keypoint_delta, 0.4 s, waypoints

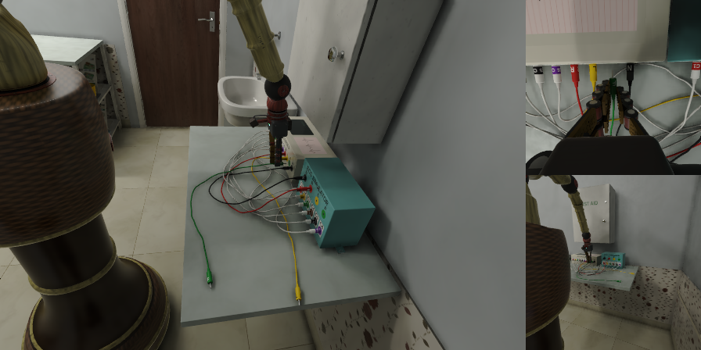R 113 538 818, 13 99 3, 21 0 -98, 10. Base. Camera 604, 7 60 80, 99 -11 0

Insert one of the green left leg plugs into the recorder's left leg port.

R500502502502500489498500509 B501500500
